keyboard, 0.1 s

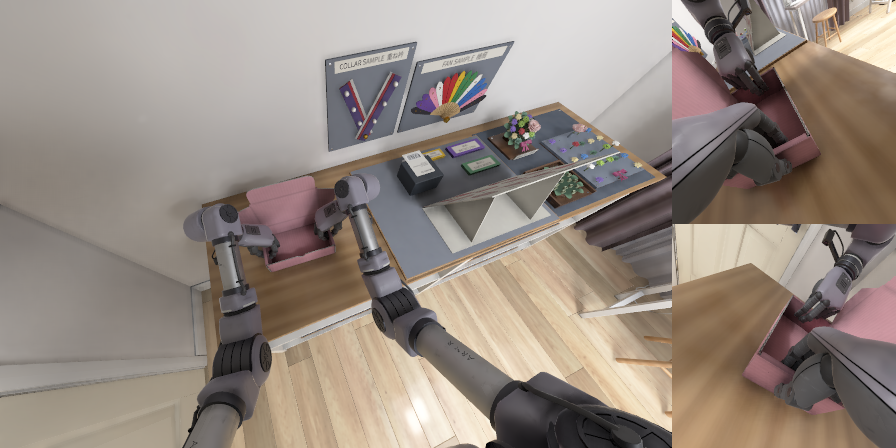R -23 675 334, 0 100 -3, -96 -1 -27, 3, tips 13 37 124, 21 55 123, 5 56 123, -12 43 56, -28 40 51. L -220 673 263, -3 99 -14, -92 -8 -38, 3, tips 10 -38 124, 21 -56 124, 5 -57 124, -12 -44 56, -28 -41 50. Base. Camera 1490, 0 87 49, 100 0 0

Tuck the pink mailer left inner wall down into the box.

R> x3 L> a1 i4 l2 x3
